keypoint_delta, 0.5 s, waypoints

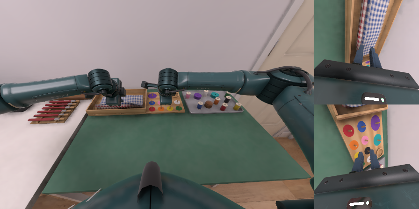R 32 331 428, -1 79 61, -4 -61 79, 19. L -184 330 423, -3 80 60, -3 -60 80, 18. Base. Camera 437, 0 66 75, 100 0 0

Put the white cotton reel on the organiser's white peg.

R500500500499500500499500500 L500500500 B503468499
